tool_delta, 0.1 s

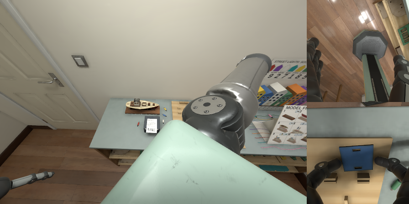R 214 750 292, -1 100 0, -100 -1 -2, 56, tips 0 -38 134, 23 101 130, 0 36 136, -23 101 131. L -435 464 -13, 0 100 0, 63 0 78, 126, tips 0 76 145, 23 -74 147, 0 -74 147, -23 -74 147. Base. Head -51 49. Camera 766, 0 75 66, 100 0 0

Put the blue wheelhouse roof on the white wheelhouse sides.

R501501504500500500501t500500500i500502499m500500500r500502498 L499500500 B500500500 E501500
